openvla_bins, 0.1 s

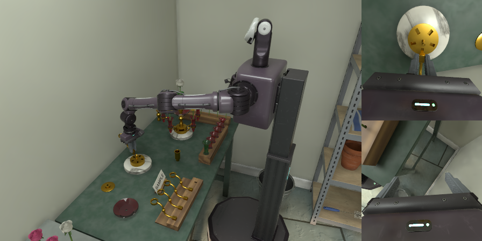R 365 -147 1994, -34 86 39, -26 -48 84, 110. L -271 164 1478, 3 86 51, -66 40 -64, 13. Base. Camera 984, -3 -86 -51

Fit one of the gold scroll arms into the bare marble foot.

128 128 128 128 128 128 255 128 130 129 128 128 128 17 128 128 128
